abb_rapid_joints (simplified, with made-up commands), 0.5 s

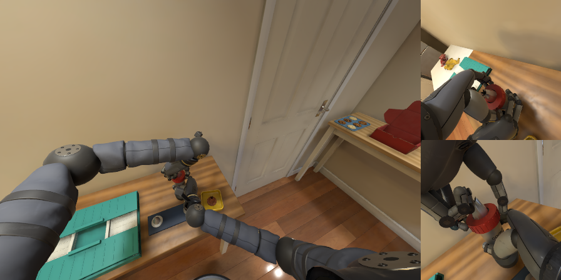R joints 16 11 -58 98 -39 -56 135, 533 55 971, 57 66 -49, 77 -64 3, 25, tips 15 26 123, 24 63 125, 6 68 125, -10 44 56, -22 41 51. L joints 85 6 -103 84 69 -109 150, 522 42 1043, 0 0 -100, -31 -95 0, 62, tips 15 -9 124, 23 -85 125, 7 -86 125, -9 -40 66, -21 -39 60. Torso joints 844. Base. Camera 133 -18 1564, 74 -16 -65, -21 -98 0
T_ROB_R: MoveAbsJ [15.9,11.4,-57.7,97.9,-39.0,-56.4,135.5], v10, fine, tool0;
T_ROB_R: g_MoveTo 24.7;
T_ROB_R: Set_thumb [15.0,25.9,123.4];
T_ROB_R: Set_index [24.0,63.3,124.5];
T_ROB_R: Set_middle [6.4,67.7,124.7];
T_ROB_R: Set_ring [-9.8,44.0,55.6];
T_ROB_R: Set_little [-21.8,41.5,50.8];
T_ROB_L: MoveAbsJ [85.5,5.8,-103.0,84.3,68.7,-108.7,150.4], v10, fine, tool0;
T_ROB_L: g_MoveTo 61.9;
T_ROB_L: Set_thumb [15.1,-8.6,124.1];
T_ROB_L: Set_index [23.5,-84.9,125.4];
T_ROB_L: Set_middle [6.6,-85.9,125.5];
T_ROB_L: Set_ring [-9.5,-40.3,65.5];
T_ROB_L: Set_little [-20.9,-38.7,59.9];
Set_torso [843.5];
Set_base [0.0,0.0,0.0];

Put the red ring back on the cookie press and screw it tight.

T_ROB_R: MoveAbsJ [15.9,11.5,-57.6,98.2,-38.8,-56.5,135.3], v10, fine, tool0;
T_ROB_R: g_MoveTo 9.6;
T_ROB_R: Set_thumb [12.0,52.3,114.3];
T_ROB_R: Set_index [23.6,58.7,123.2];
T_ROB_R: Set_middle [5.4,53.6,118.6];
T_ROB_R: Set_ring [-9.9,43.1,54.9];
T_ROB_R: Set_little [-21.4,41.5,50.9];
T_ROB_L: MoveAbsJ [88.5,0.5,-107.5,72.0,85.0,-109.0,165.9], v100, fine, tool0;
T_ROB_L: g_MoveTo 39.5;
T_ROB_L: Set_thumb [16.3,-27.8,122.2];
T_ROB_L: Set_index [23.4,-74.9,125.0];
T_ROB_L: Set_middle [5.8,-75.0,123.6];
T_ROB_L: Set_ring [-9.5,-40.4,64.5];
T_ROB_L: Set_little [-20.9,-38.7,58.4];
Set_base [-0.2,0.0,0.0];
